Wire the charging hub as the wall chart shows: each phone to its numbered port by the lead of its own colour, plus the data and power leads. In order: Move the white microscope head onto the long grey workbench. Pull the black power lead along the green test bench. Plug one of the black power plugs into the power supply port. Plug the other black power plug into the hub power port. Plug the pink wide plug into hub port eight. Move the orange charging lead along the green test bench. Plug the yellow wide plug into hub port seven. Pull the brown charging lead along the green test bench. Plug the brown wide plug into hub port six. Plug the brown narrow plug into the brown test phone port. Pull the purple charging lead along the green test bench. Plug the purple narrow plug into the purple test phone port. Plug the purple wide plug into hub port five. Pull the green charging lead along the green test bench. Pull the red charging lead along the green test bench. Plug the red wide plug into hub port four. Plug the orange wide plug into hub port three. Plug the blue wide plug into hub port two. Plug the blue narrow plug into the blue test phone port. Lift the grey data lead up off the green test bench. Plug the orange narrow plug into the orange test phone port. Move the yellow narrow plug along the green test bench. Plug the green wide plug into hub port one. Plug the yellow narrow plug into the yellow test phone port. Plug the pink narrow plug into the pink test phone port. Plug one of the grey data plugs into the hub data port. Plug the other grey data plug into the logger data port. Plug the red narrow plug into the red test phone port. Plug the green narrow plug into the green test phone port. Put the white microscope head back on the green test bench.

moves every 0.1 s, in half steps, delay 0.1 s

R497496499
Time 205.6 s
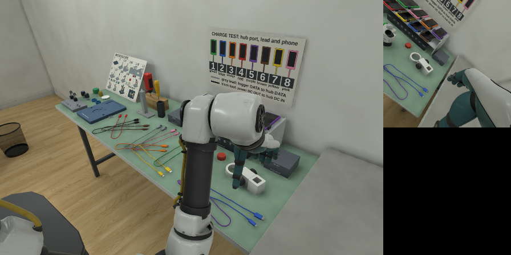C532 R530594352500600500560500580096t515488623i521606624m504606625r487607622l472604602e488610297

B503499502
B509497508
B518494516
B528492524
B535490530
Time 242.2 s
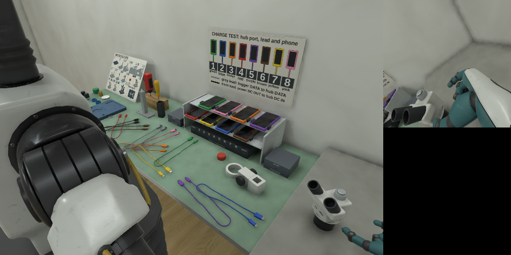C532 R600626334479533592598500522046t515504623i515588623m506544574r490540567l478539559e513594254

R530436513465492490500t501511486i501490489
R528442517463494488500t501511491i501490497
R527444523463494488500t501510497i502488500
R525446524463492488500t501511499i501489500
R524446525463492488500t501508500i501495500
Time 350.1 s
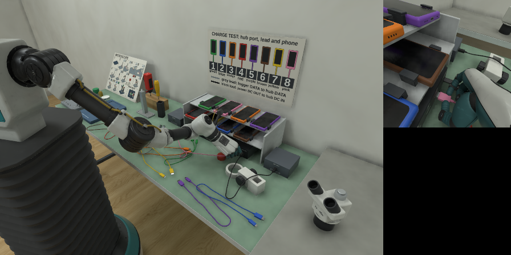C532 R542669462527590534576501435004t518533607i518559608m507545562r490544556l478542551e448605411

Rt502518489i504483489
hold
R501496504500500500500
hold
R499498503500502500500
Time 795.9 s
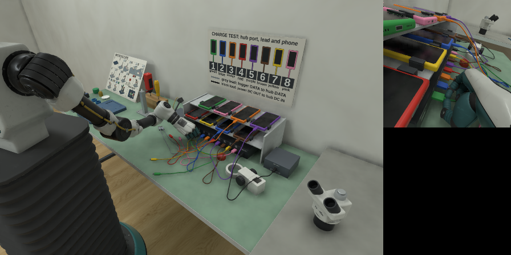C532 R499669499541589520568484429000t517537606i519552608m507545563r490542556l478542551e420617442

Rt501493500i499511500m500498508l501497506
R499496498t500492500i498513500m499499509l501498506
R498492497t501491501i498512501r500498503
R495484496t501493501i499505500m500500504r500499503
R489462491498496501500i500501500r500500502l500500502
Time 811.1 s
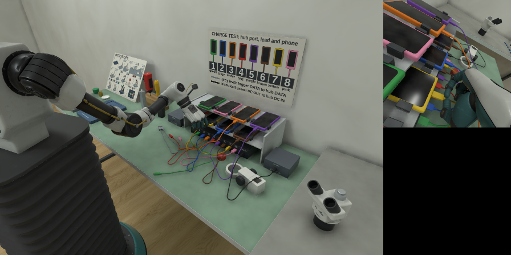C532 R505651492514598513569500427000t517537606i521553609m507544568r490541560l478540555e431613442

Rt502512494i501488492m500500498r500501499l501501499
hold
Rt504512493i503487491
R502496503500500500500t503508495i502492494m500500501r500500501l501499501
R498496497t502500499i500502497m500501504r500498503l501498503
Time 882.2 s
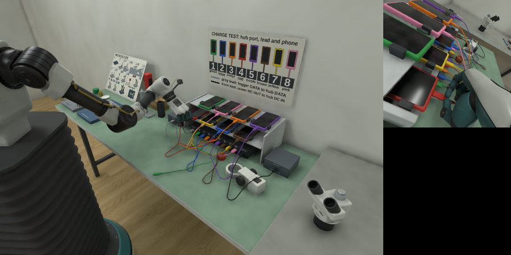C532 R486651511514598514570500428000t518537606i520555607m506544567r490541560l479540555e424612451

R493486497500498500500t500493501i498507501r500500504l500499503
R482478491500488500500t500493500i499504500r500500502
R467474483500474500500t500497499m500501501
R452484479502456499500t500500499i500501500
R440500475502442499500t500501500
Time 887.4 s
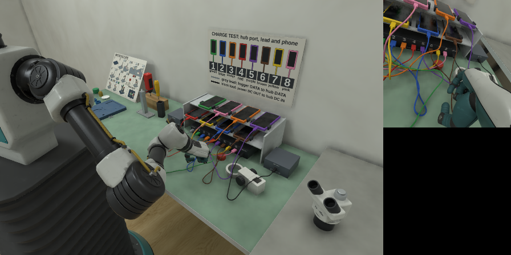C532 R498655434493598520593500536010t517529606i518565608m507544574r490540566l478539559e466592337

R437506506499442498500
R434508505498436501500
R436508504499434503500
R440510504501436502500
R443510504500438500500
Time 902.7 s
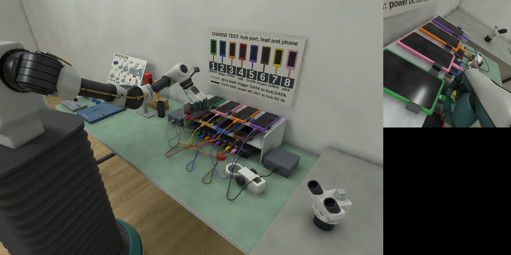C532 R507637513508599515572505431001t515535606i518557609m507545563r490544555l478542551e431593463

R499494503511498512500
R499494503512500511500
R501494504
hold
R500492507492500491500
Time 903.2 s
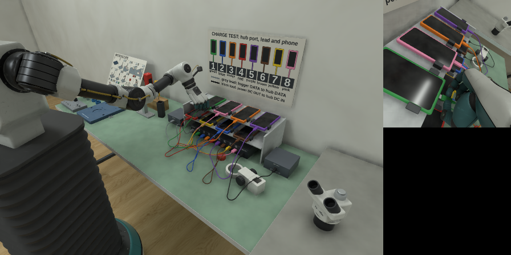C532 R506637514500597522571516432001t515535606i518557609m507545563r490544555l478542551e433594461

R498494508483500482500
R497494509480500477500
R498494508481498479500
R498496508488498486500
R500494507499500496500
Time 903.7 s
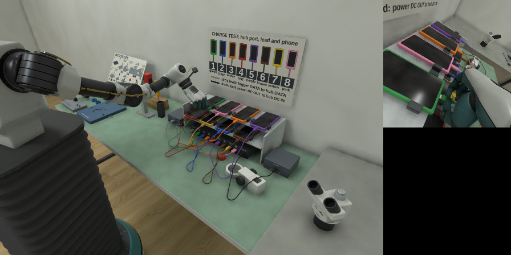C532 R507637514514599508572495431001t516535606i518557609m507545563r490544555l478542551e430592465

R502494506509500506500
R503494505514498514500
R503494505512498511500
hold
hold
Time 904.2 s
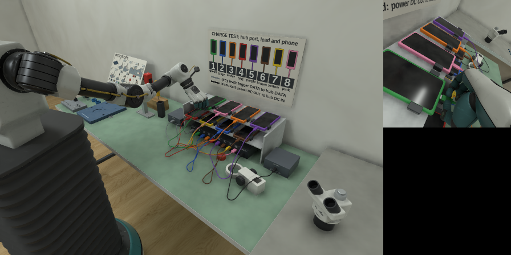C532 R507637514508599515572504431001t516535606i518557609m507545563r490544555l478542551e431592464

hold
R497496502500500500500t505514492i503486491
R496496498t502505498i501495497
Rt500499500i500501500
R496496498t500497500i500503500
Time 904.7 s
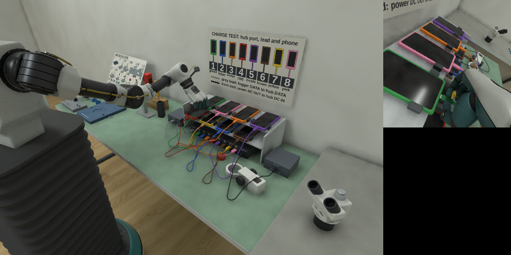C532 R507637514508599515572504431001t516535607i518557609m507545563r490544555l478542551e431593464

R490498492501502494500t499495500i499505500
R482500483503504491500t500497500i500505500m500500501r500499501l500499501
R478502478504506488500t501499500i500503500m500499505r500498504l500498503
R479500480502506489500i500501499m500498507r500498506
R487500487500504493500t501500500m500499507r500499503l501498505
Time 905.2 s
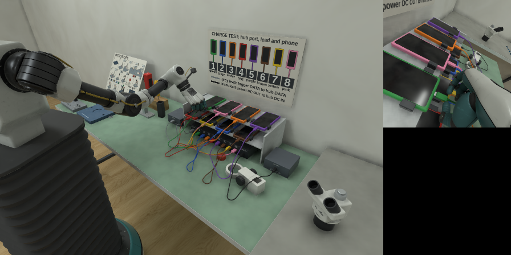C532 R504638511515597516570501429007t516531606i518563609m507544566r490542558l478541553e428600460

R495498496501502497500m500500506r500497504l501500504
Rr500498504l500500502
Rl500500502
Rt501501500m500500501r500501503l501499503
Ri500499500l500500502
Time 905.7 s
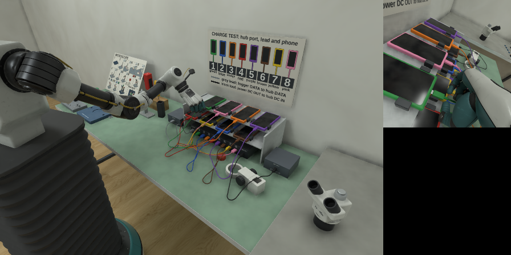C532 R503638510517597516569500428007t517531606i518563608m507543573r490539564l478540557e427602458

R499496498l500500501
R499498498l500500501
R499498498
hold
Rt500504500i501495500
hold
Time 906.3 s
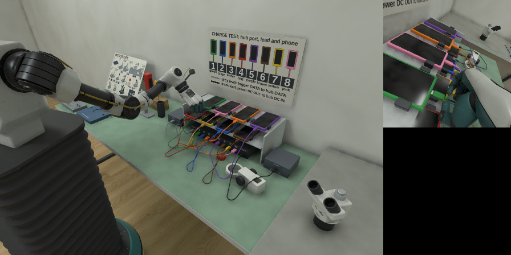C532 R504638510517597517569500428005t518532606i518562608m507543574r490540566l478539560e427602458

Ri500495500
Rt500502500i500495500
Ri500495500
Rt500499500i501495500
Rt500502498i501496498l501500499
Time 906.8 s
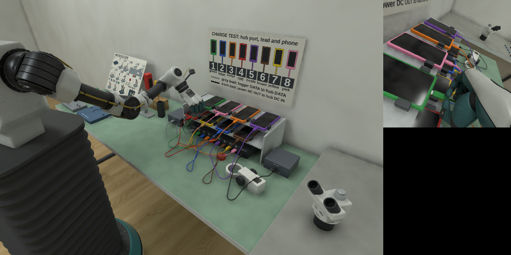C532 R504638510517597516569500428000t518536607i519555608m507543574r490540566l478539560e427602458

Rt501511493i502490493m500500498r500500497l501500498
Rt501515492i502488492m500500497l501500497
Rt501511494i501490494m500500497r500500497
Rt502512493i501489492m500500497r500500497l501500497
R498492501t501508496i500492495m500500497r500500497
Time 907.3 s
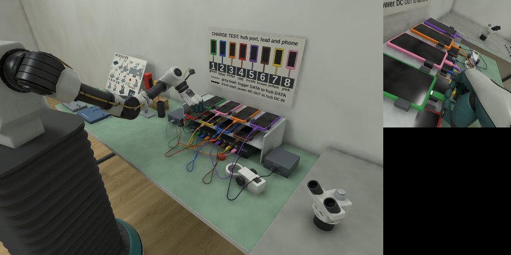C532 R504638510517597516569500428000t517537606i520552608m507543571r490540563l479539557e427602458

R497490502m500500497r500500497l500500498
R499490503t502510495i502490494m500500497r500500497l500500498
R502492503t502512493i502488492m500500497l500500498
R503492505t503514492i503487491m500500497r500501498l500501498
R506494508t503516491i503485489m500500497r500501498
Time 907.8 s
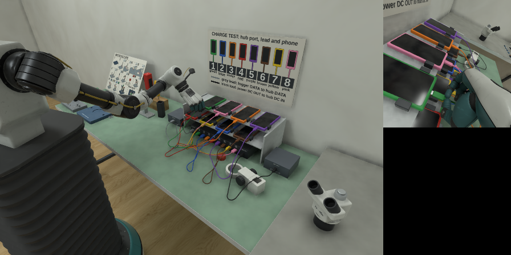C532 R503638510517597516569500428000t517538606i520553608m507543566r490540559l479540553e427602459

R505494511t503517490i503484488m500501498l500501499
R508494512t504517489i504483488r499501499l500501499
R507494510t504518489i504482487m500501499
R507494510r500502499l500501499
R508494512
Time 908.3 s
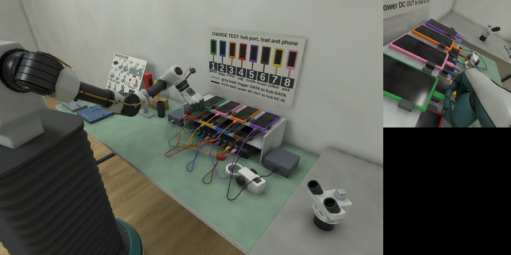C532 R504637511517597516569500428000t516538606i519553609m507545563r490541557l478541551e428600460

hold
hold
R502494503
R497494499500500500500t503513492i503487490m500500502r500499502l500499501
R496496498t502502498i501499496m500499507r500499504l501499503
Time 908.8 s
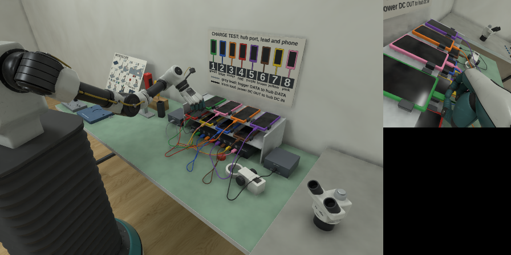C532 R504637511517597516569500428000t516539606i519553609m507545563r490543556l478542551e428600460

Rt501494500i499508499m500500507r499500506l501498507
R496492498t501493501i498509499m500500505r500499504l500499504
R494484494i499509501
R487474480i500503500m499500502r500500502l500500502
R478468459t500499500m499500502r500500502
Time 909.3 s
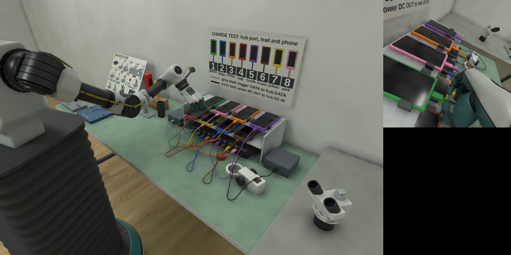C532 R504635510517597516569500428006t517532607i518563608m507544570r490541562l478540556e427601459

R472490432500498500500i500499500m500499504
R468520413t500500499m500500502r500500502l500500501
R470540407498498501500m500500502r500500502
R472546408497496502500t500501500r500499501
R476540406495496503500r500499501l501499501
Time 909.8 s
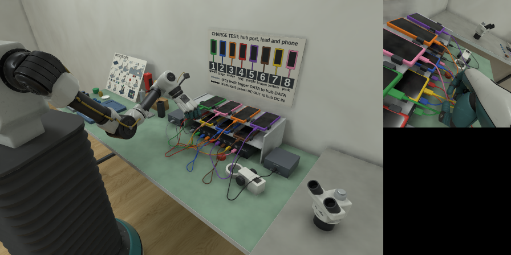C532 R496639490516597516571500429006t517532606i518562608m506544574r490541566l478540559e424615442

R479532403496498505500
R476532403496500505500
R475534404494500506500
R470528405494498506500
R470520405495498503500
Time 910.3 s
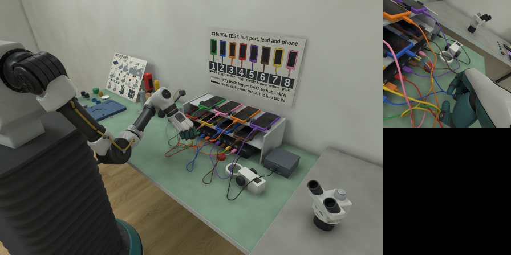C532 R490649464512599513572500430005t517533606i518562608m506543574r490540566l479539560e424625414

R475522423495498503500
R484526451
R492518477498498501500
R496506493
R498498501
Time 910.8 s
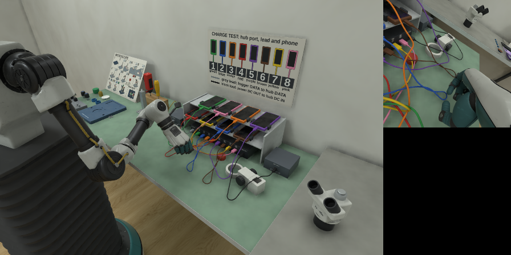C532 R486655449510599510573500432005t517533606i518562608m506543574r490540566l479539560e423624393

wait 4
R499498503
hold
hold
hold
R507476503500496500500t499488501i498512500
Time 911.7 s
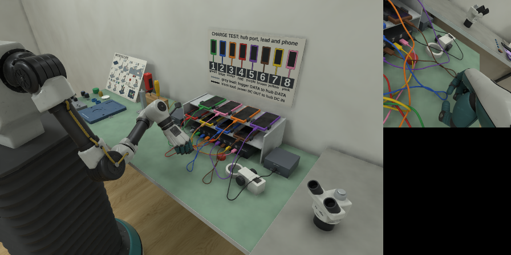C532 R486655450510599510573500432005t517533606i518562608m506543574r490540566l479539560e423624393

R516454506502492499500t497479507i497522509
R535440513502486499500t496481508
R553436518500482500500t497488506
R568438515498484501500
R571450506495488503500t500498501
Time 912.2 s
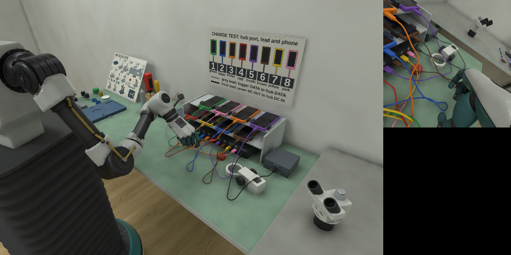C532 R494644452509599512579500439037t514511615i515584617m506544574r490540566l479539560e434619392

R560466493492494506500
R543482486492502506500t502500500
R522492490495504503500
R505496497
hold
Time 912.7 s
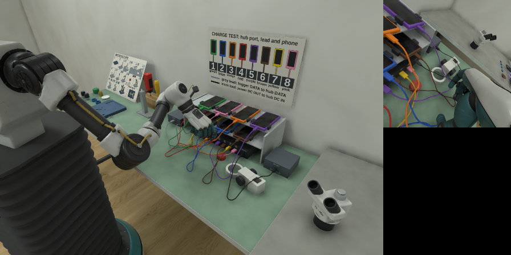C532 R508637451504600507582501442039t515510615i515584617m506544574r490540566l479539560e447609393

hold
hold
B498497499
B496493498
B495490497
B493486496
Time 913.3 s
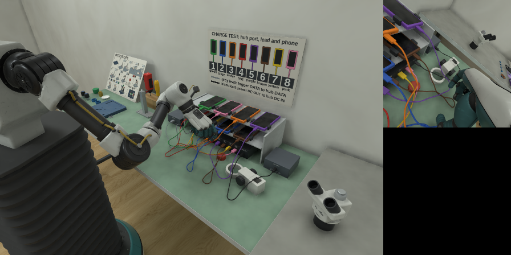C532 R508637449504600506581500442039t515510615i515584617m506544574r490540566l479539560e448609392

R499496498 B491483495
B489480494
B487478493
B485475492
B484472491
